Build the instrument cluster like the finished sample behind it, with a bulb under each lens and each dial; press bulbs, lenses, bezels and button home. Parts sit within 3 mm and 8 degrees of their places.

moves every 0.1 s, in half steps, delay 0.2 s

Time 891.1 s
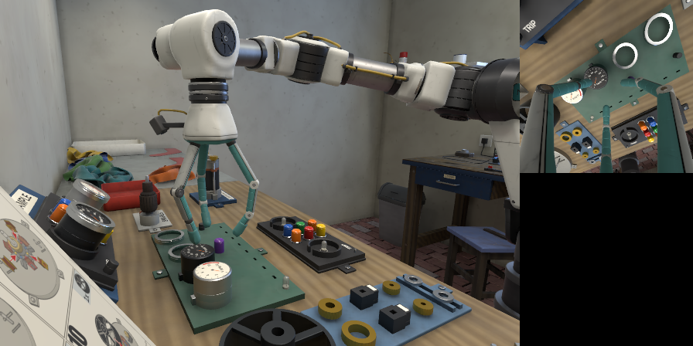C512 R477549368501600501556499583064t500461700i533520699m467519699e526471442

R491510490
R497510497
hold
hold
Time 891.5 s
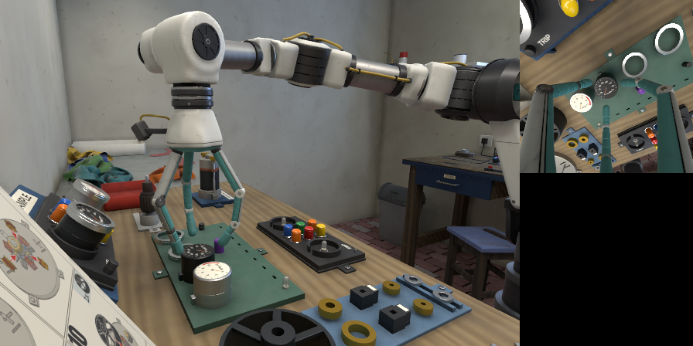C512 R474551365500600500556500583064t500461700i533520699m467519699e526473438

hold
R503506499
R503514499
R504526500
R503530499
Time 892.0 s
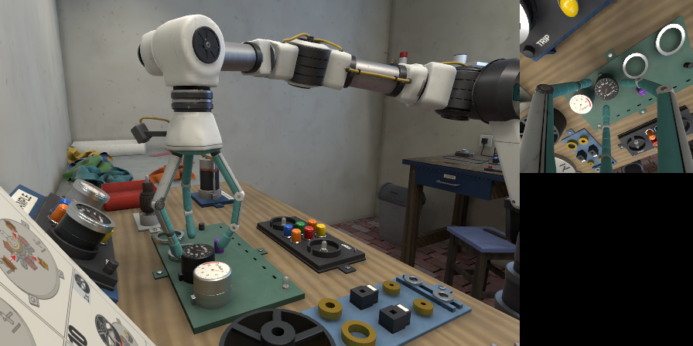C512 R474552365500600500556500583064t500461700i533520699m467519699e525473438

R504528500
R503520499
R503512497
R503506499
